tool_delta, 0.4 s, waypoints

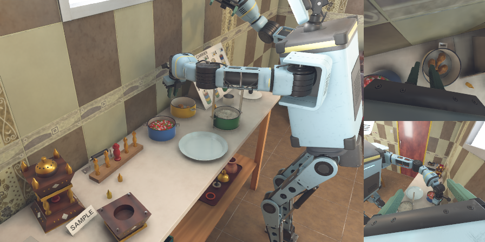R 202 300 1569, -33 27 -91, -89 -40 21, 110. L -49 714 1443, -14 96 26, 86 -1 51, 24. Base. Camera 846, 0 52 85, 100 0 0

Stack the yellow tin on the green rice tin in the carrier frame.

R500500500 L479500564500500501500 B500500500
